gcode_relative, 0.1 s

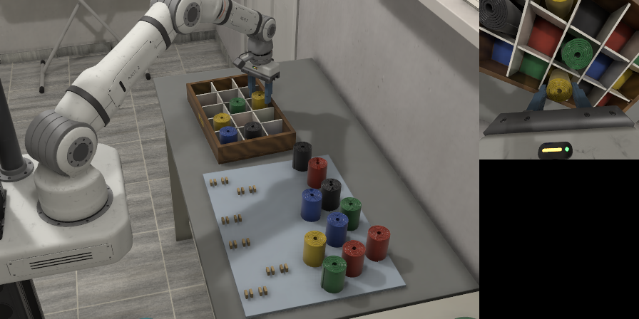R 608 439 862, 0 0 -100, -58 82 0, 49. Base. Camera 178 -1071 1804, 19 78 -60, 97 -24 -1

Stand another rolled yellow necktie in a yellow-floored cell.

G91 G1 X0.2 Y0.2 Z-3.1 A0.0 B0.0 C0.0 S46.8
